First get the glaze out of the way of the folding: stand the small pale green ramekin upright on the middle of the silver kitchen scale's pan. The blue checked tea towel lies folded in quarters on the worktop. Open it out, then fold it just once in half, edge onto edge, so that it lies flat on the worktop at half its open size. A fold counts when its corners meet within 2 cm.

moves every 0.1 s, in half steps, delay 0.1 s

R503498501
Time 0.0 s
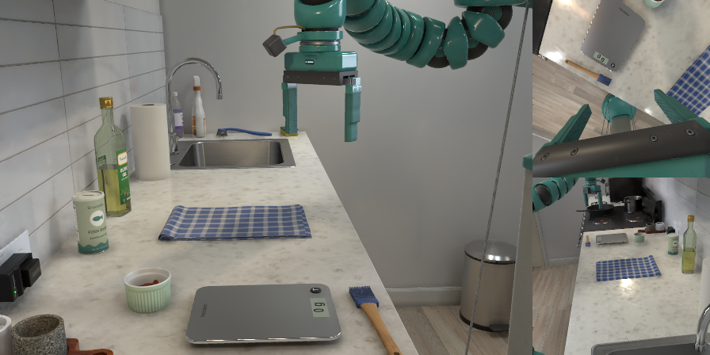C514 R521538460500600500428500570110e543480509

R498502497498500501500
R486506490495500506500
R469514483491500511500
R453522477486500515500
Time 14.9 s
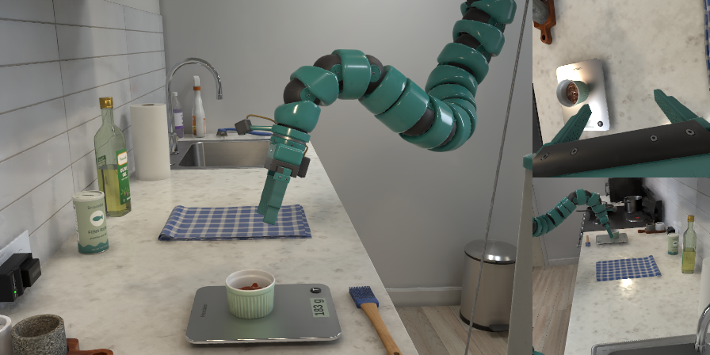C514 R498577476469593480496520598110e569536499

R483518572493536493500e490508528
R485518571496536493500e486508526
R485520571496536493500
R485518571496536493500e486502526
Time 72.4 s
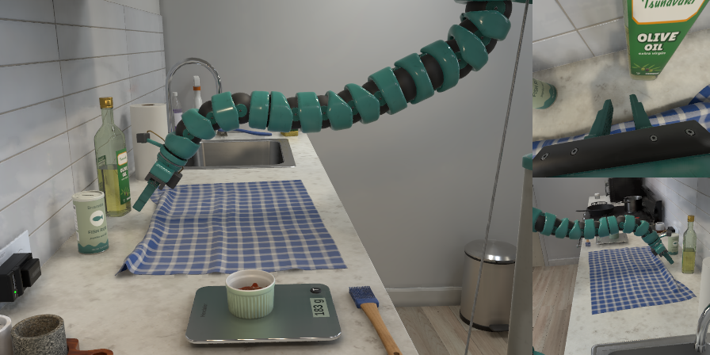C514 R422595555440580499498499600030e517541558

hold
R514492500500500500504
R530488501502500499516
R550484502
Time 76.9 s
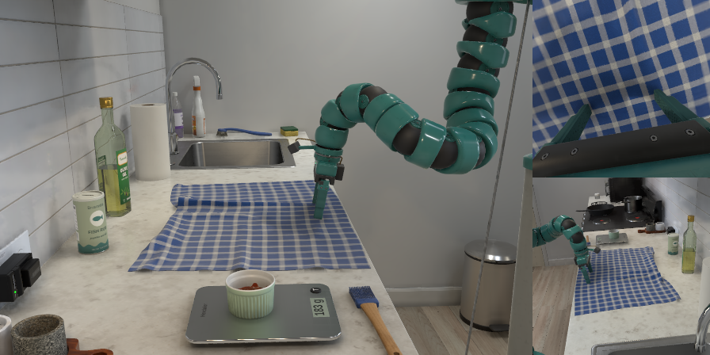C514 R530603565483599501506500600110e574550523

hold
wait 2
R494492499
R483480500501500502493
R462468497501500504495
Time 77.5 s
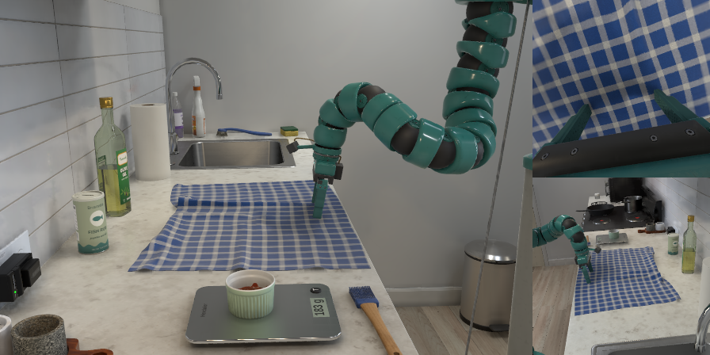C514 R528601565483599502506500600110e573549523

R443462495499498506479
R417464491500496510500
R396470486500494514463
R389478483500494517500
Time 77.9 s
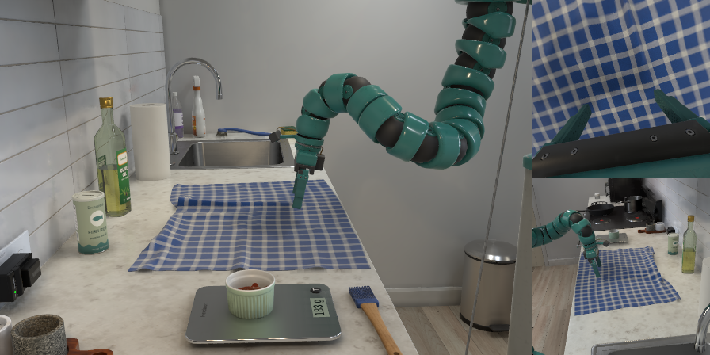C514 R511595564477597501504500600103e564545525

R388480484500492517460e454506531
R387484483500492517478
R386488486498494516490
R385492484497496514500
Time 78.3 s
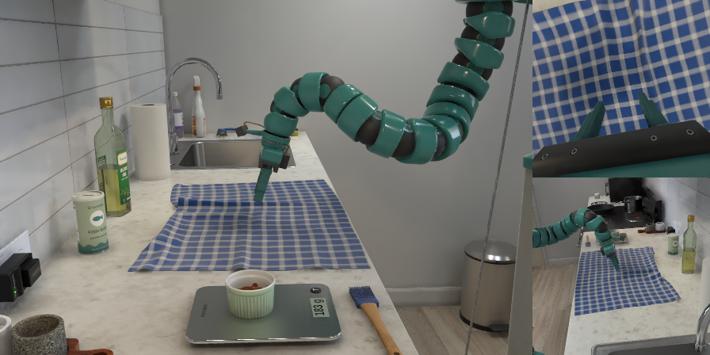C514 R487592561468595500499499600053e553545533

R386498486498498511494
R393504485498500508500e439508563
R398504489500500510495
R406508489498500508500
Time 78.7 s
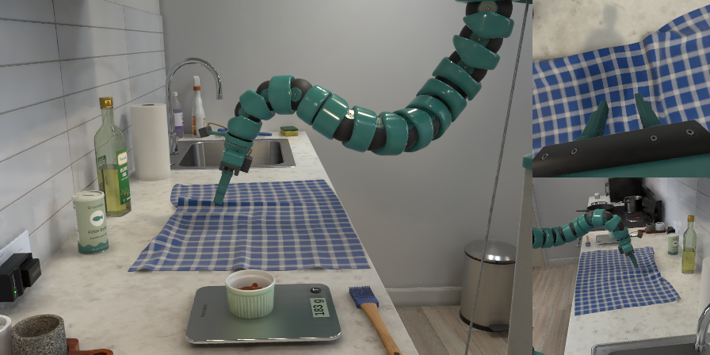C514 R464593558463593501499499600042e541546545

R410508489498500508500
R427506492497500507500e445488557
R449502493
R473498496
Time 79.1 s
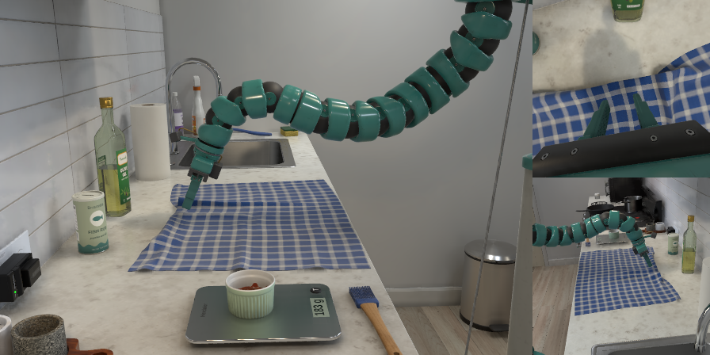C514 R449595557461592500499499600042e530542556

hold
R499496498
hold
hold
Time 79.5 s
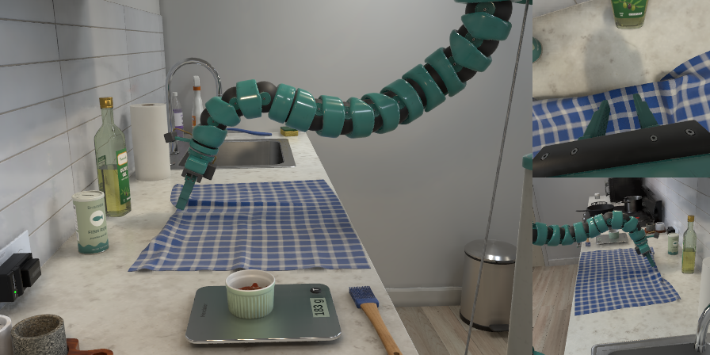C514 R447595557460592500499500600042e529542558

R505506504
R507516507
R510524510
R510526510
